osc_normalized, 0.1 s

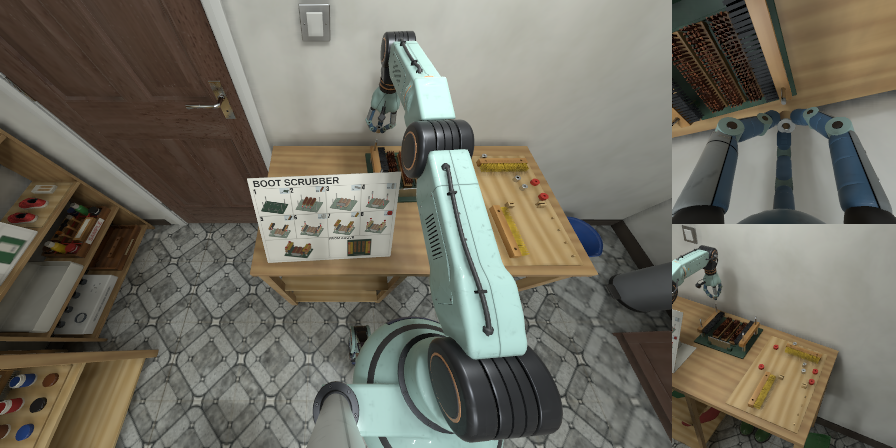R 720 54 193, 8 0 -100, 69 72 6, 16, tips 0 -14 146, 15 9 146, -15 9 146. Base. Head 0 62. Camera 34 210 741, 47 0 -88, 0 -100 0

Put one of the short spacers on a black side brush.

[-0.001, -0.007, -0.050, 0.000, 0.014, 0.000, 0.98, 0.000, 0.000, 0.000, 0.000, 0.000, 0.000, 0.000, 0.000, 0.000, 0.000, 0.000, 0.000, 0.000, 0.000]
